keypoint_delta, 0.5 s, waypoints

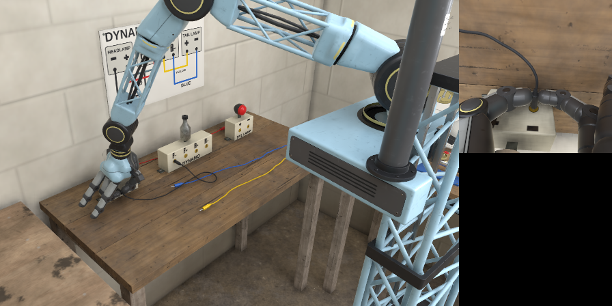R -337 810 1122, -14 98 16, -67 2 -74, 5, tips 0 -16 157, 30 116 164, 0 12 158, -30 119 162. Base. Camera 1692, 1 50 87, 100 -3 0

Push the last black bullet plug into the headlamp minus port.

R492500508497500496504500503t500517490i500492506m500474483r500488508 B500500500
